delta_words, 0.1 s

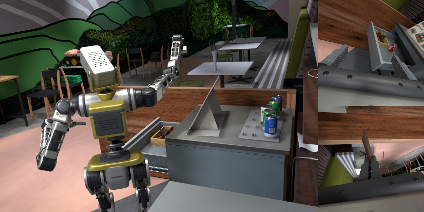R 124 342 2093, 8 79 61, -99 0 13, 4. L -587 629 1724, 64 33 69, 77 -25 -59, 110. Base. Camera 950, -3 31 95, 100 10 0

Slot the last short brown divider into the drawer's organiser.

R right 0 tipaway 0 close 4 L right 0 B500500541
